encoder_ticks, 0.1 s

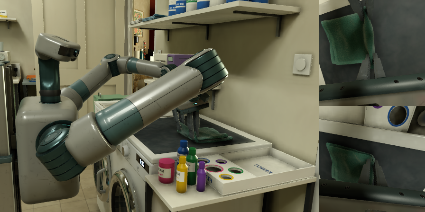R joints 123 13 -108 94 -68 68 -16, 620 43 103, 21 14 -97, -98 0 -21, 11. L joints 124 39 -111 105 109 -72 -30, 621 169 103, 21 -14 -97, -98 1 -21, 10. Torso joints 457. Base. Camera 23 -977 452, 38 90 -19, 92 -39 3
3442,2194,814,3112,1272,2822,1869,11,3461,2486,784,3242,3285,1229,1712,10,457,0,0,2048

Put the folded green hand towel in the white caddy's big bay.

3474,2185,825,3052,1291,2854,1816,5,3494,2467,795,3183,3307,1203,1680,5,456,0,0,2048
